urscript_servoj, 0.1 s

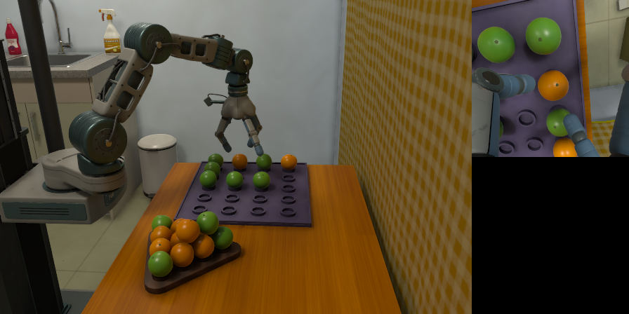R joints 34 -78 30 83 0 67 9, 516 209 94, 0 -1 -100, 83 56 0, 57, tips 0 -38 157, 124 0 138, 0 38 158, -124 0 138. Torso joints 465. Base. Camera 650 -1096 580, -10 92 -37, 99 10 -3
servoj([0.5954, -1.3572, 0.5260, 1.4478, 0.0067, 1.1729, 0.1610])
rq_move(164)
set_thumb([0.000, -0.038, 0.157])
set_index([0.124, 0.000, 0.138])
set_middle([0.000, 0.038, 0.158])
set_ring([-0.124, 0.000, 0.138])
set_torso([0.465])
set_base([0.000, 0.000, 0.0000])

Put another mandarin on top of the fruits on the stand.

servoj([0.5907, -1.3576, 0.5376, 1.4502, 0.0047, 1.1543, 0.1598])
set_index([0.124, 0.000, 0.139])
set_middle([0.000, 0.039, 0.158])
set_ring([-0.123, 0.000, 0.138])
set_base([0.000, 0.000, -0.0004])
